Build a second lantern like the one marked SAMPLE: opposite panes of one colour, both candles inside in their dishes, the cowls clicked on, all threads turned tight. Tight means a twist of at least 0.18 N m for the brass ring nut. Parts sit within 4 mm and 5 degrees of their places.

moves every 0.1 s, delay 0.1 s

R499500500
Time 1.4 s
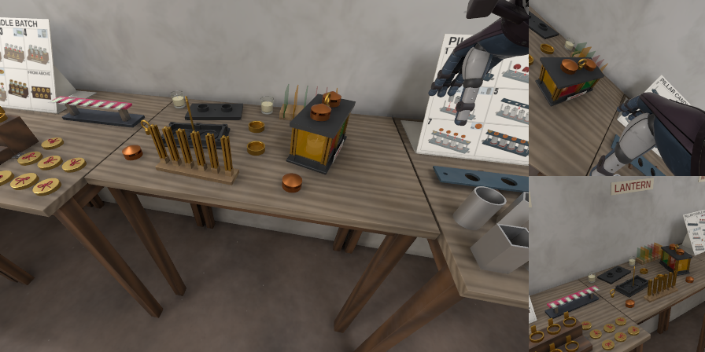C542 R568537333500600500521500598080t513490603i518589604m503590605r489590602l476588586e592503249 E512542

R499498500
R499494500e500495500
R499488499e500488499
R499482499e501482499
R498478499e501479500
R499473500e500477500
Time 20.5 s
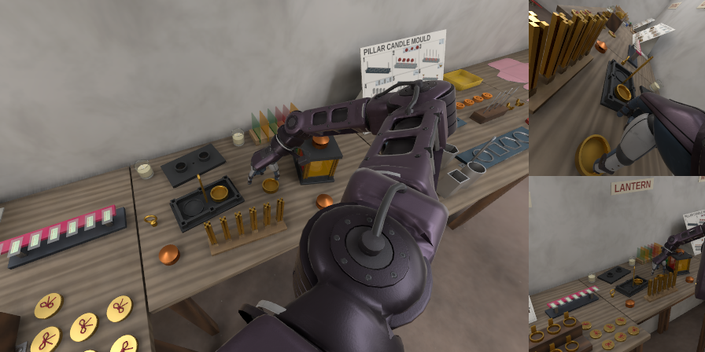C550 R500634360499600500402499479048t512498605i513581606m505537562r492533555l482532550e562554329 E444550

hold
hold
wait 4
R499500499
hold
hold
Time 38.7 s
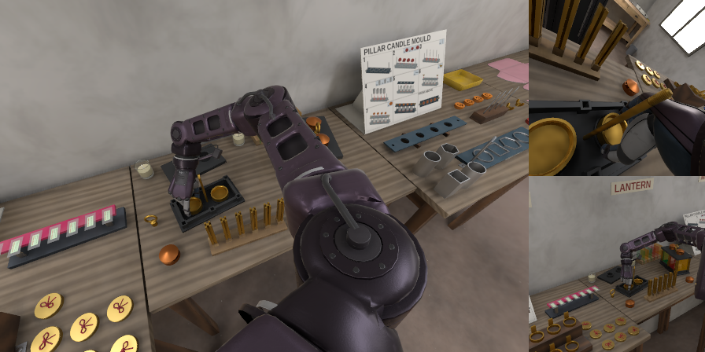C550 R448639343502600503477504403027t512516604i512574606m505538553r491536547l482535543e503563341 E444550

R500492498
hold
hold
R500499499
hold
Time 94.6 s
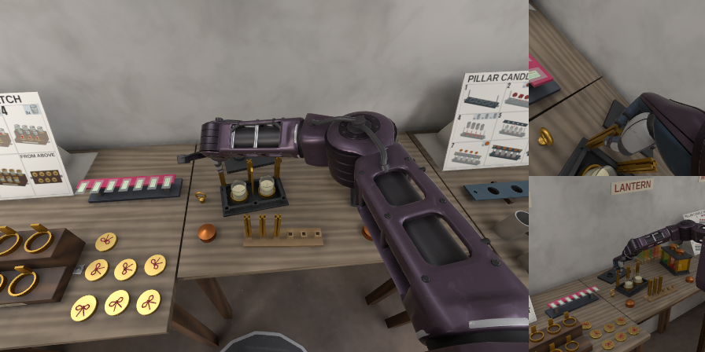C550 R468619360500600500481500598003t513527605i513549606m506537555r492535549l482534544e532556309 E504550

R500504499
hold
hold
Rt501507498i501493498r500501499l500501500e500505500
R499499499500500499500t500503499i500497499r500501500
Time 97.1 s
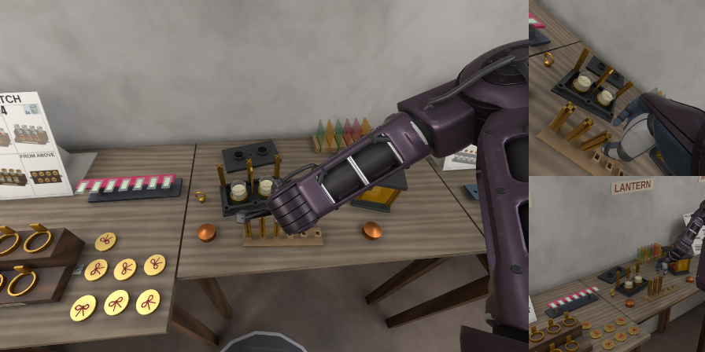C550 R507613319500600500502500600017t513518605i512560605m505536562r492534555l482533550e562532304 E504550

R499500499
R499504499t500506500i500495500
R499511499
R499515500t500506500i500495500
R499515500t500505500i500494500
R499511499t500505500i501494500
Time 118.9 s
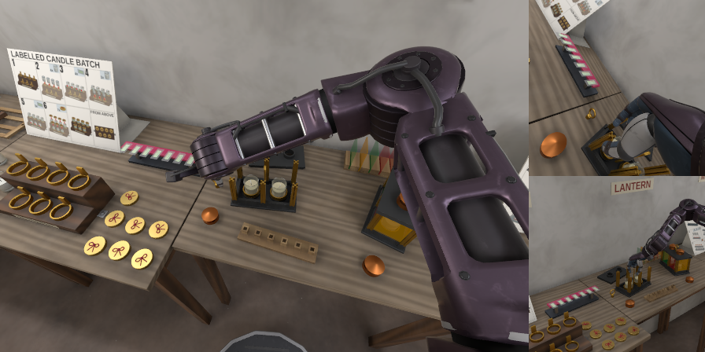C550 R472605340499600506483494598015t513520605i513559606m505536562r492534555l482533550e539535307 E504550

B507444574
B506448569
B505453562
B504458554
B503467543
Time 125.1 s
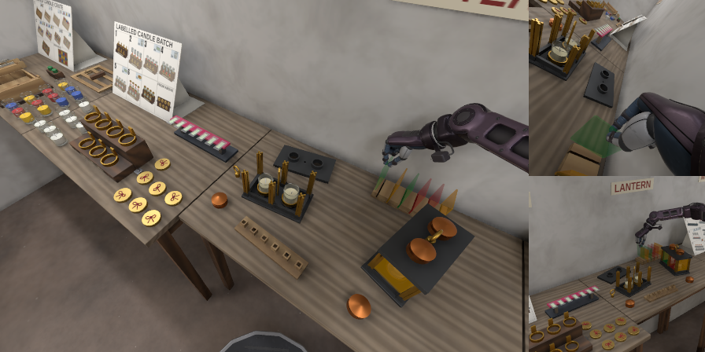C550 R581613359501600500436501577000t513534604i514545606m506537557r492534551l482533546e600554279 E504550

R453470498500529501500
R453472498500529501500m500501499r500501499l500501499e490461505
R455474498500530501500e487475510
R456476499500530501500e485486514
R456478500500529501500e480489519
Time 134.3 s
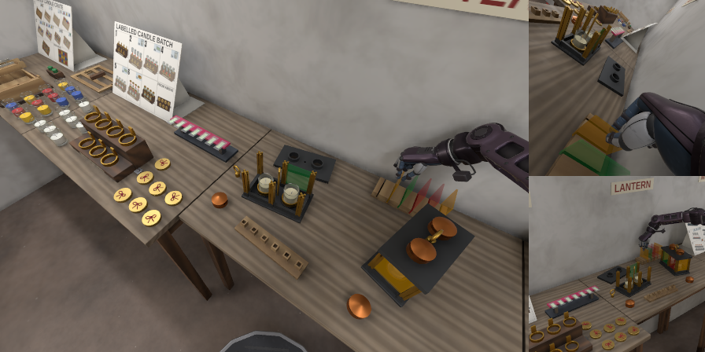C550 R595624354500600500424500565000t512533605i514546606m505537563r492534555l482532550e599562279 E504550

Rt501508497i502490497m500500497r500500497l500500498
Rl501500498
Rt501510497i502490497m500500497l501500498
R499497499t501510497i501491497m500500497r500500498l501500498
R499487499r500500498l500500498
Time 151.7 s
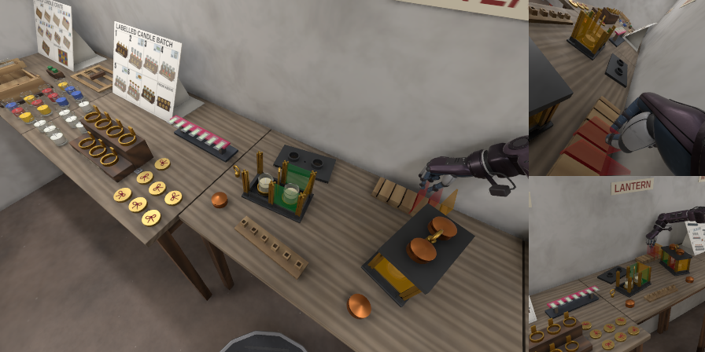C550 R608624344500600500424500565000t512532605i514546606m505536562r491534555l482533550e604560272 E504550

Rt501504498i501494498
Rt501508496i501492497m500500497r500500498l500500498
Rt502509496i501493497
Rt501509497i500495498r500500498l501500498
R499497500m500500497r500500498l501501498
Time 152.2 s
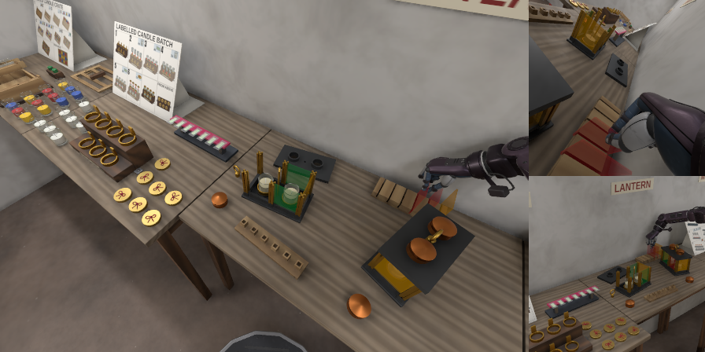C550 R608624344500600500424500565000t512531605i514542605m505536560r491534553l482533548e604560272 E504550

R499486499
R496475500500501500500i500497498m500500497r500500498l500500498
R481472503500507500500e509480488
R464475507501514500500i501497499m500500498r500500498l500500498
R451477510501519500500
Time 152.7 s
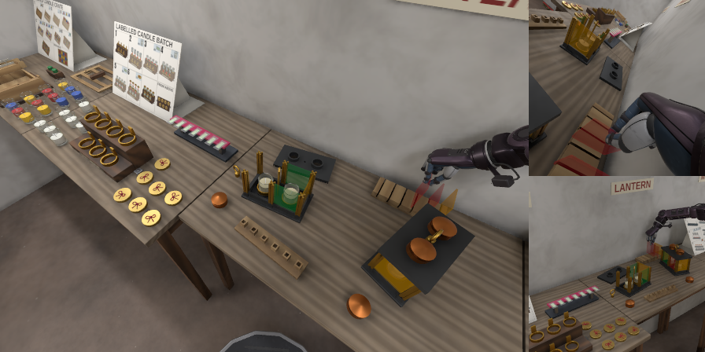C550 R603616345500600500428500570000t512531605i514542605m505536556r492534551l482534546e606556270 E504550

R446477511501521500500
R443476511501522501500t502510497m500501499r500501499l500501499e498473502
R443476511501522501500e494474508
R443476511501523501500e490475513
R443477512501524501500
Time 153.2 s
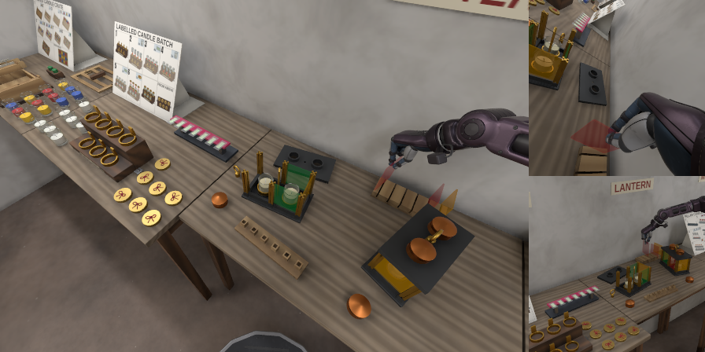C550 R578605351501600502457499590000t512532605i515542605m505537555r492535549l482535544e607544268 E504550

R443478512501525501500
R443479512502525501500
R442481513502525501500
R442483512502525501500e460484538
R442487512501524500500e453485539
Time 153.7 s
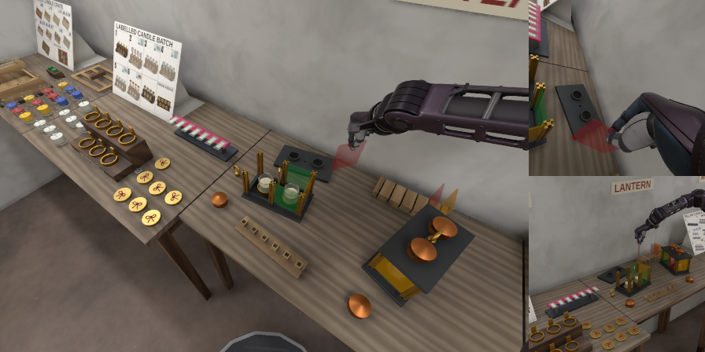C550 R550595358501600504497497600000t512532605i515543605m505537555r492535549l482535544e596534282 E504550

R441490512501522500500e447488538
R440494512501522501500e440490536
R440497512501523501500e434494533
R443501512501524500500e429496528
R448504511501523500500e432502521
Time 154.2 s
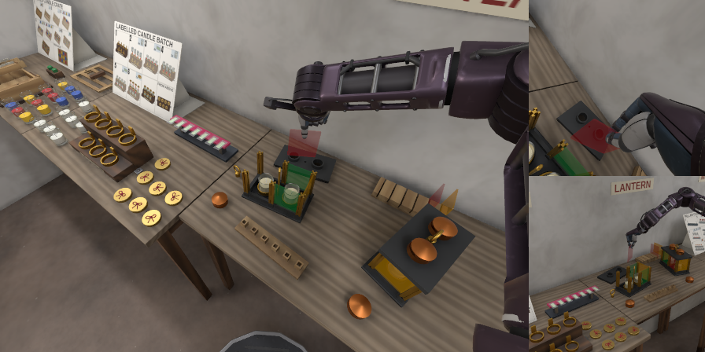C550 R522592364502600504536495593000t512532605i515543605m505537555r492535549l482535544e569528300 E504550

R456510508501518500500e440507515
R466514505501512500500e452507508
R481510503t503509497i500496498m500500499r500501499e472503503
R492503501501502500500
hold
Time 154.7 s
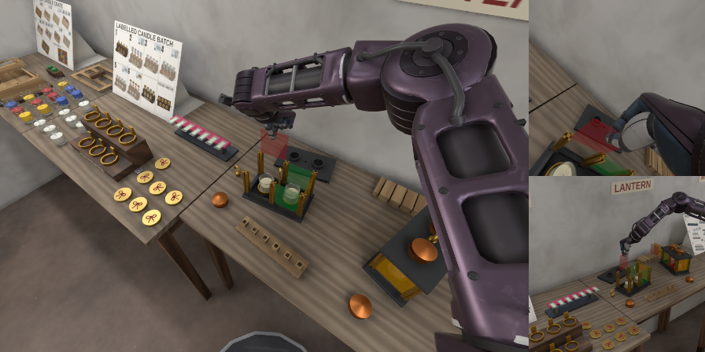C550 R506596368503600505556494583000t513532605i514543605m505537554r492535549l482535544e543530307 E504550

hold
hold
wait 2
R500499500498501500500
R500500500497502501500
R500502500497502501500
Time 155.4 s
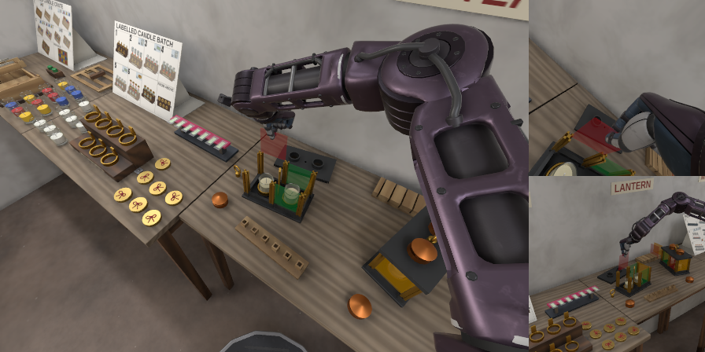C550 R505596368503600504557495582000t513532605i514543605m506537554r492536548l482535544e542530307 E504550

R499504500
R499505499
R499506499
R500506499
R500505499
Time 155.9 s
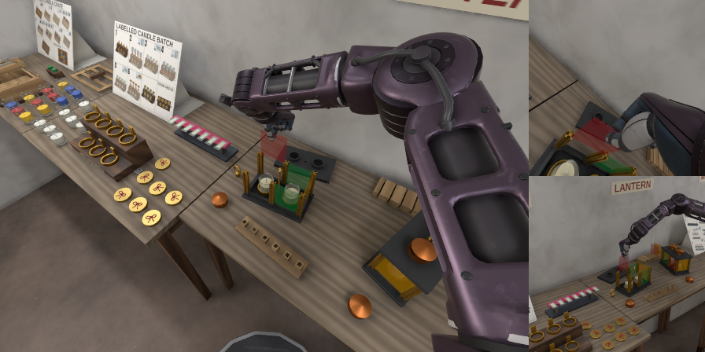C550 R505598368502600501558498581000t513532605i514543605m506537554r492536548l482535544e541532307 E504550

R499503499
hold
hold
R499501499
R499512499
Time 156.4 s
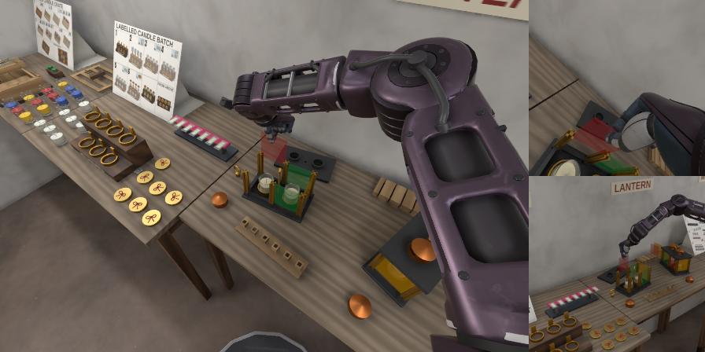C550 R505600368502600502558497581000t513532605i514543605m506537554r492536548l482535544e541533308 E504550

R499524499
R500534499
R500537499501500500500e495520503
R500534499
R499528498
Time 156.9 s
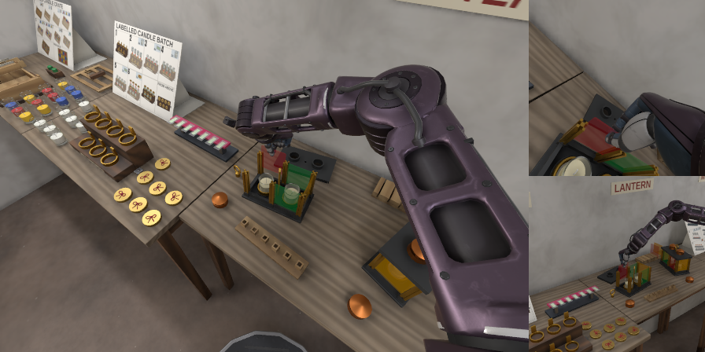C550 R505614368502600502558497581000t513532605i514543605m506537554r492536548l482535544e540540309 E504550

R499517499
hold
hold
hold
Rt501508498i500497499
R499498499t500503499i500499500
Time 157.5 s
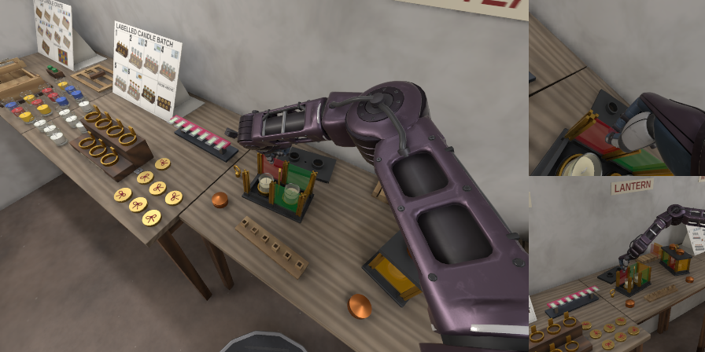C550 R505620368502600502558497581000t513532605i514543605m506537554r492536548l482535544e538545310 E504550

R499497499t500499500i500501500
R499495499t500497500i499503501
R500489499t500495500i499505501
R503481498500499500500t501491500i499514500m500499504r500500501l500500501
R517477495500494500500t501494499i499511499m500500505r500497503l501498503
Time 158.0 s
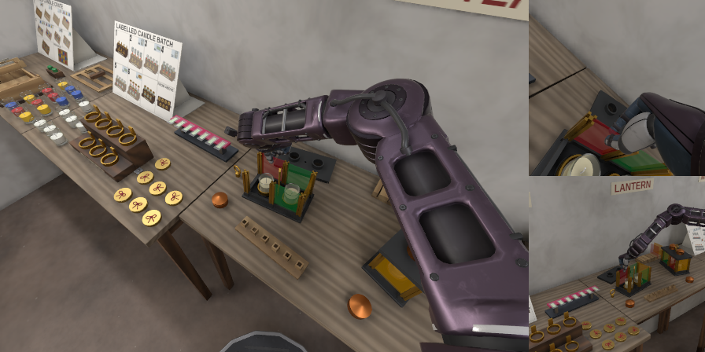C550 R505618368502600502558497581000t512528605i514545606m506537554r492536548l482535544e539544309 E504550

R533477490500489500500t500498500i499507499m500500505r500497504
R547480487500487500500t500502500i500502500m500501503l500499502e560481488
R552484486499487500500m500500502r500500502l500500501
R550489487499482500500i500499500m500500502r500500502l500500501
R547493486499476500500l500500501
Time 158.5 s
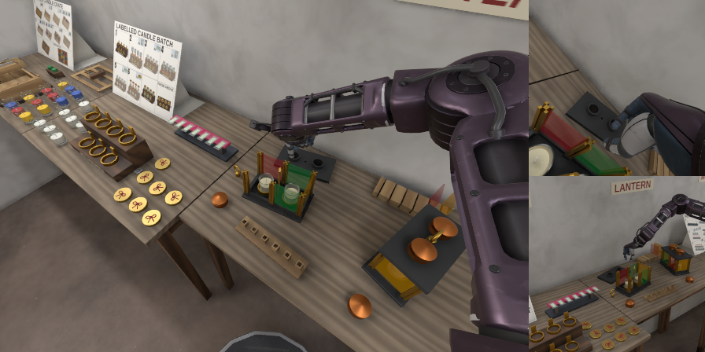C550 R522608364501600503544497590009t513524605i513555606m506537560r492533552l482533547e560535305 E504550

R549497485499474500500m500500502r500500502l500500501e564503467
R553498485500476500500l500500501e563512462
R557500484500477500500l500500501e559515457
R557499484500477500500r500501501l500500501e551514455
R557499484499477499500l500500501e543514455
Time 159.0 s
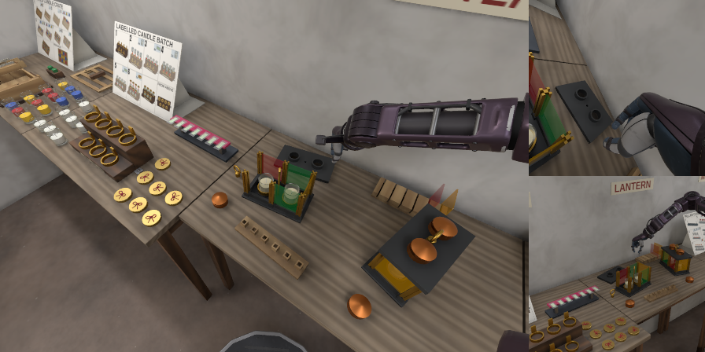C550 R547607357501600502505498600008t513525605i513554606m506537562r492533555l482533548e590537288 E504550

R556499485499478499500e535513457
R557500485499478500500l501500501e529515459
R557500484500477500500
R556500485500476499500
R554501485500474499500
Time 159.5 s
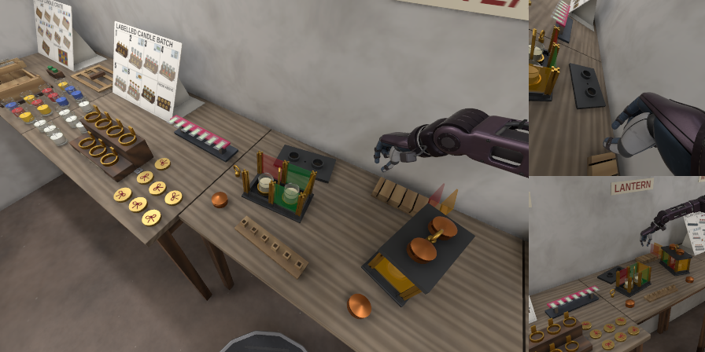C550 R576607350500600501468499595008t513525605i513554606m506537562r492534555l482533550e607544268 E504550

R550505486500474500500
R547509487500476500500
R546516487500481500500
R546521487500485499500
R540523489500488499500
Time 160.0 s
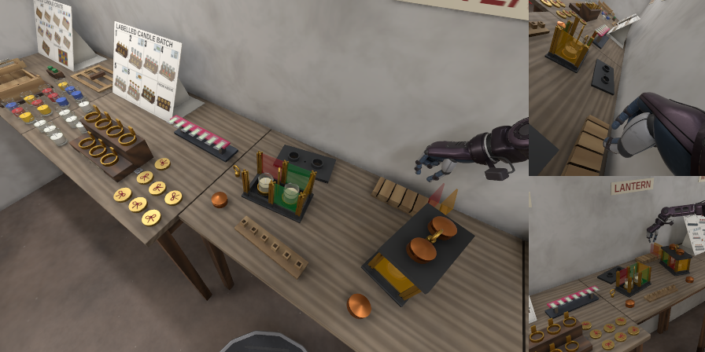C550 R601610343499600501434499575008t513525605i513554606m506537562r492534555l483533550e609552263 E504550

R530521491500490499500
R515513495500494499500
R505505498500497499500
hold
hold
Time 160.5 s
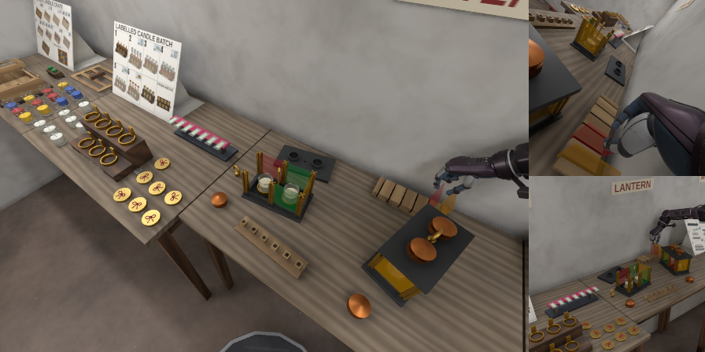C550 R614618339499600501424499565008t513525605i513554606m506537562r492534555l483533550e607558268 E504550

hold
R499506499t500506500i501494500
R499511500499500499500
R499513500t500506500i501494500e495504506
R499511499t500506500i501494500e497503505
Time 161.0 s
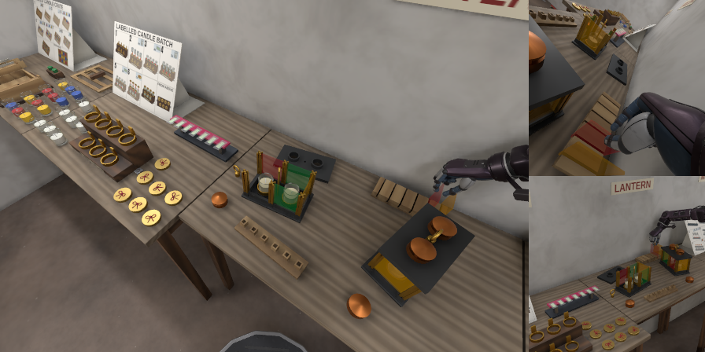C550 R614621340500600500424500565001t513530605i514549606m506537562r492534555l483533550e606559269 E504550

R499506499t499506500i500494500
R499502499t500504499
Rt501506497i501493497m500499499r500500499
R499500499t501508496i502491496m500500497r500500497l500500498
hold
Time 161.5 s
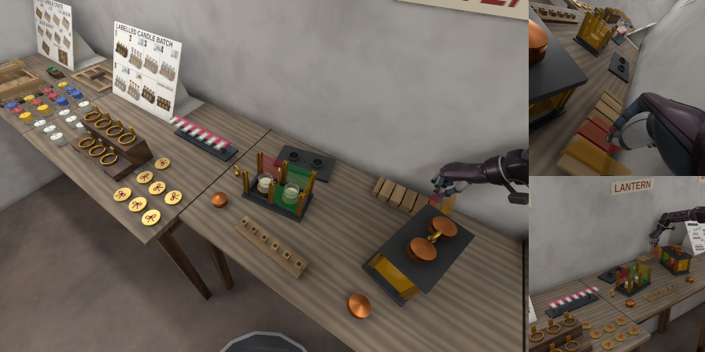C550 R614624339500600500424501565000t513533605i514545606m506537562r492534555l483533550e605560270 E504550

Rt500509497i501492497m500500497l500500498
Ri501492498m500500497r500500498l500500498
R499497499r500500498
R499487499
R496476500500501500500t501508498i501491497m500500497r500500498l500500498
R482473501500506500500
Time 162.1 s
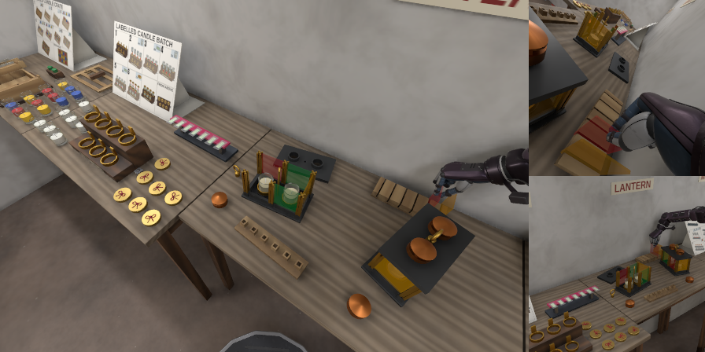C550 R614622339501600500424501565000t512534604i514545606m506537557r492534551l482533546e606559270 E504550

R465477502501512500500
R452479502501516500500
R447479502501518501500r500501499l500501499
R446478503501518501500
R445479504501518501500e500481497
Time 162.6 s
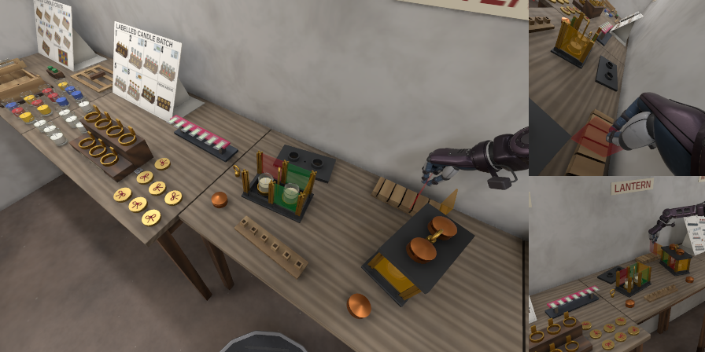C550 R598611341501600500438500579000t512534605i514545606m506537554r492534549l482533545e611551260 E504550

R445479504501519501500
R445479504501519501500t502509497r499501499
R446479503501519501500
R446479503501519501500
R446480504500520501500
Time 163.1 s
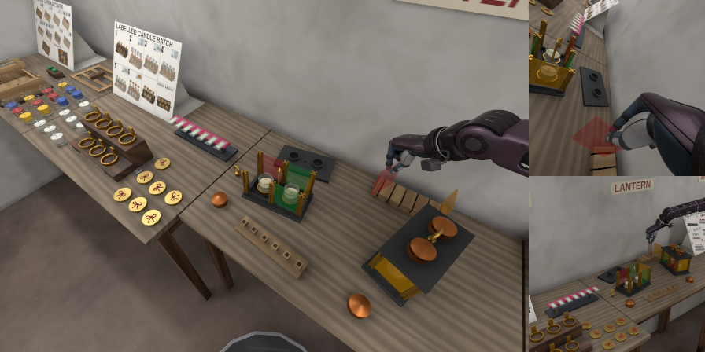C550 R572601343501600502466498594000t513534605i514545606m506537554r491535548l482534544e609543262 E504550

R446482505500521501500e478484535
R445484505501522501500e472482539
R445485504501522500500
R444487503501520500500
R443490503501518500500e454485542
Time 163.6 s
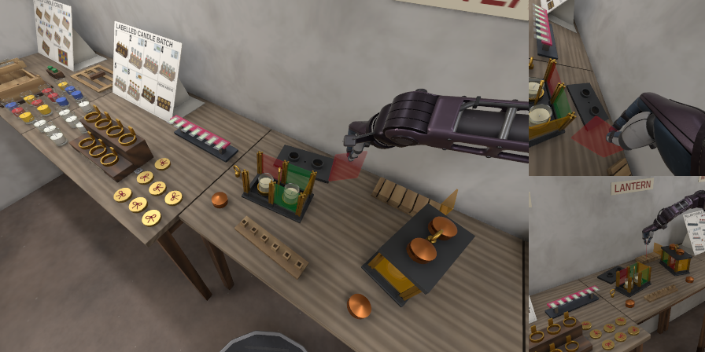C550 R546593345501600503500497600000t513534605i514545606m506537554r491535548l482534544e598535279 E504550

R442494504501517501500e444477539
R442496504501518501500e432468535
R442497503500519500500e425466528
R443499503500520500500e419470521
R446504503501520500500e419479514
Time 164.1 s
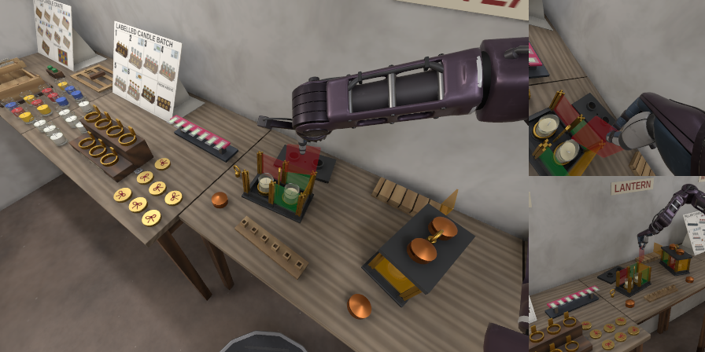C550 R518590348502600504531496595000t513534605i514545606m506537554r491535548l482534544e569522298 E504550

R450510503502519500500e425490509
R460515502501514500500e442505508
R470516501501509500500e464516508
R484512500
hold
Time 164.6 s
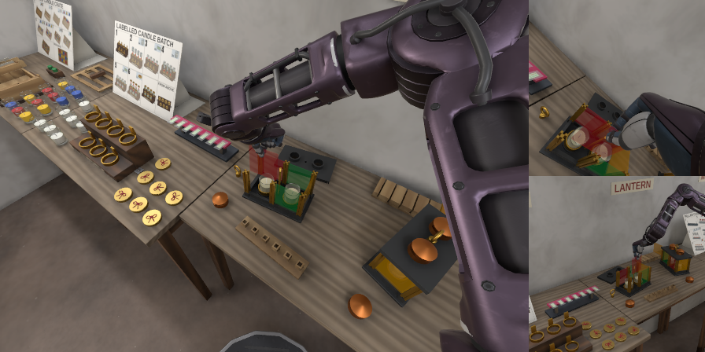C550 R497595349503600504556495583000t513534605i514545606m506537554r491535548l482534544e538520303 E504550

R500500499500500500500
hold
hold
R499500499501500500500
R498500499504499499500e500504502
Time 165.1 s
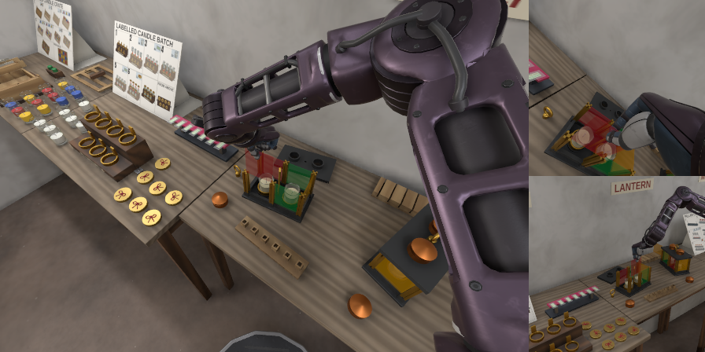C550 R495596350503600504557495582000t513534605i514545606m506537554r491535548l482534544e536522304 E504550

R498500498505499498500
hold
R499501499
R499503499
R500505499
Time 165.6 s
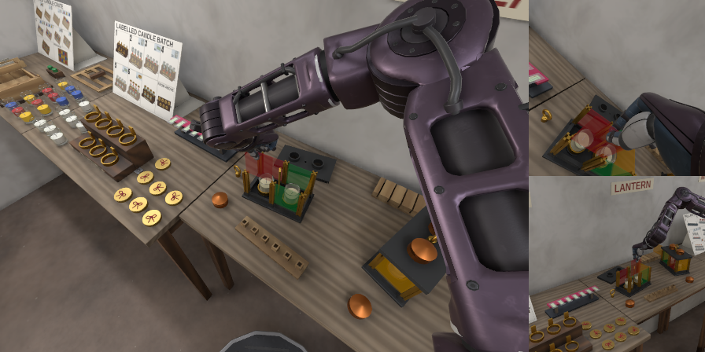C550 R495597350505599509556490582000t513534605i514545606m506537554r491535548l482534544e536523305 E504550

R500506499
R500506499e502508503
R499505499e502508503
Re502506502
R499501499
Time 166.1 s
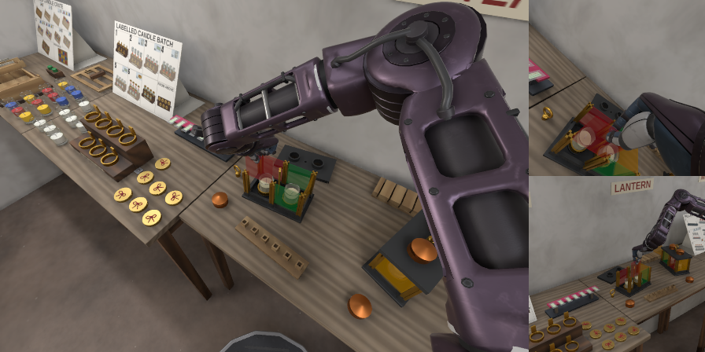C550 R495600349505599509556490582000t513534605i514545606m506537554r491535548l482534544e536525305 E504550

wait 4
R500500499
hold
hold
R500501499
R500512499
R499524499e499520506
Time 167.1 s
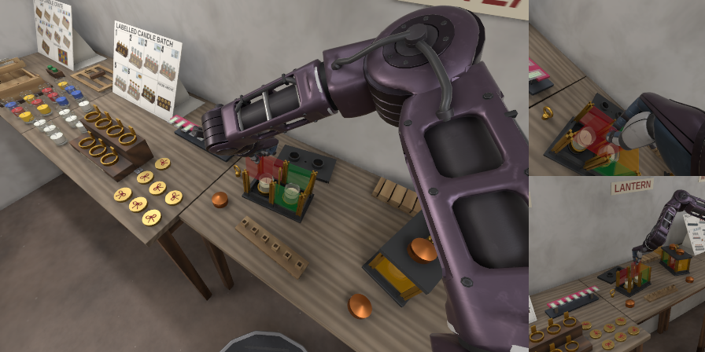C550 R495600349505599509556490582000t513534605i514545606m506537554r491535548l482534544e536526306 E504550

R499534499e500530508
R499537500e499534508
R500535500e499532506
R499529499
R499517498
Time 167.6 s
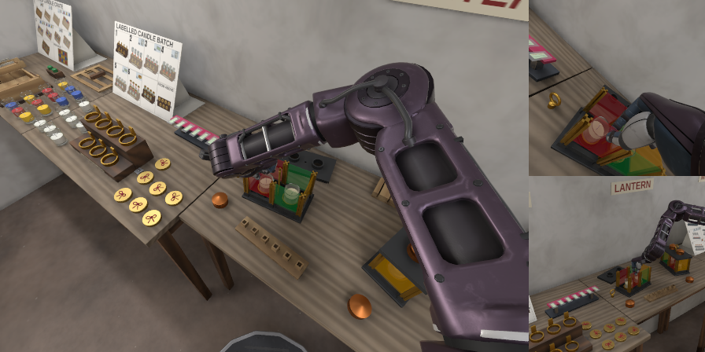C550 R495617350505600509556490582000t513534605i514545606m506537554r491535548l482534544e536540309 E504550

hold
hold
R500500499
hold
hold
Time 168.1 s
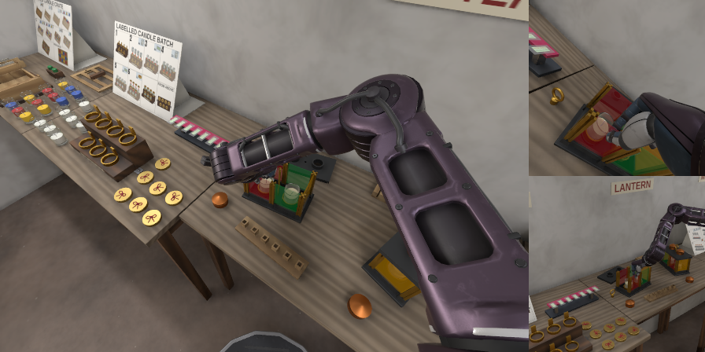C550 R495620349505599509556490582000t513534605i514545606m506537554r491535548l482534544e536543309 E504550

R500499499t501506498i501494498
Rt500502499i500498499
R499498499t500499500i500501500
R499496499t500497500i500503500
R499488499t500495500i499505500
R502480499t500490499i499510499m500500504r500499503l500500502e501482498
R514474498500496499500t500494500i499507500r500499504l500500503e511465494
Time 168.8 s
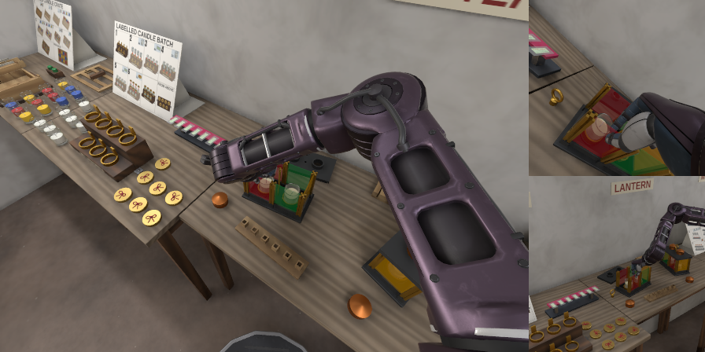C550 R495618349505599509556490582000t513531605i514547606m506537554r491535548l482534544e536542309 E504550

R528472496500492499500m500500503r500499503l500499502e526459491
R541473494499490499500m500500502l500500501e542465489
R548474493499490499500i500499500r500500502l500500501e551472486
R550479493499487498500m500500502e555477482
R549485493499483497500l500500501e559486479
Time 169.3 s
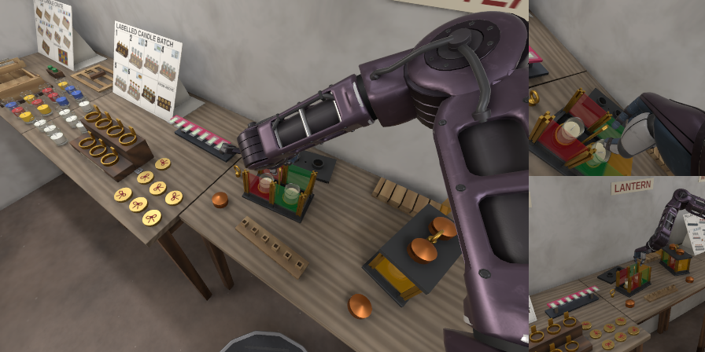C550 R510605348505599509545490589008t513525605i513554606m506537559r491534552l481534547e550526305 E504550

R549491493498480497500m499500502r500500502l500500501e566500475
R551495493498478497500l501500501e575514469
R553497493499479498500m500500502l501500501e575525462
R555499493499480498500r500500501e571530455
R556500493499481497500l500500501e562532450
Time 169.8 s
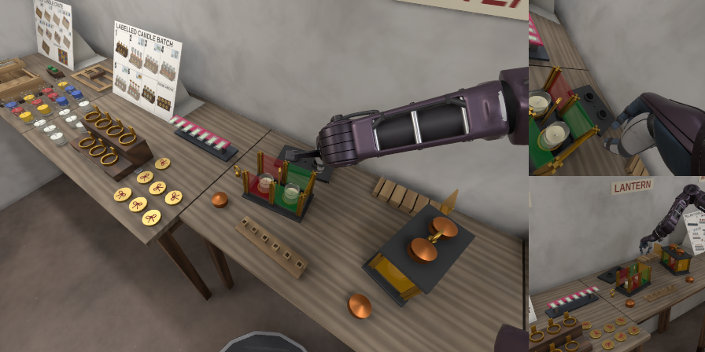C550 R535601345506599509513491599008t513525605i513554606m505537561r491534555l482534548e583527291 E504550

R555499493499482497500e553531447
R556499493499482497500
R556499493499482497500l500499501e532518450
R555500493499481497500e525515453
R554500493499481498500e518515460
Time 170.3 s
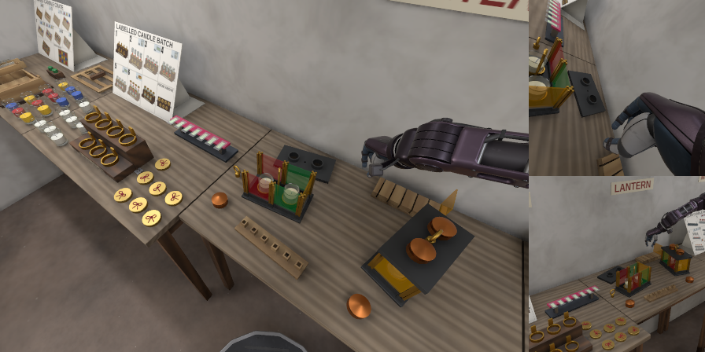C550 R563601341507599509482493598008t513525605i513554606m506537562r491534555l482534549e607540266 E504550

R555500493499480497500l501500500e513511466
R555501493499479497500
R552504493499477496500
R548508494499475496500
R546513494499480497500
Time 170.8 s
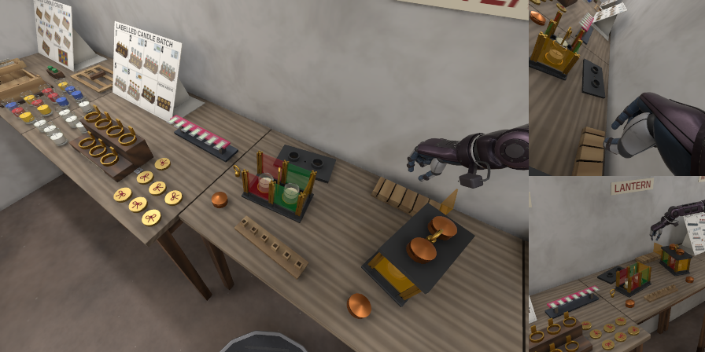C550 R590601338508599509449496586008t513525605i513554606m506537562r491534555l482533550e613545251 E504550

R548519494500486498500
R547525494500489498500
R544530495500490498500
R535529496499491498500
R525524497500493498500
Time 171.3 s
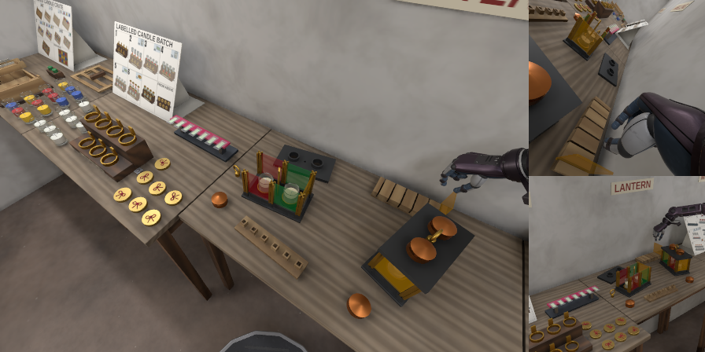C550 R614612335508599510429499570008t513525605i513554606m506537562r491534555l482533550e613551254 E504550

R513513498500496499500
R504504499500498499500
hold
hold
hold
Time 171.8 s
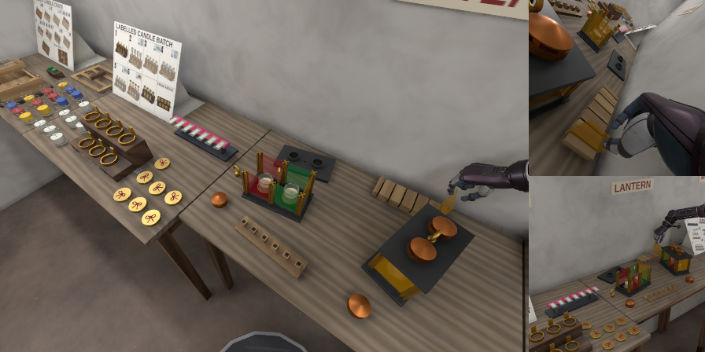C550 R621618334509599511424500565008t513525605i513554606m506537562r491534555l482533550e611554259 E504550

R499506499t500506500i501494500
R499512500
R499514500t500506500i501493500
R499511500t500506500i501493500
R499506500t500505500i501494499
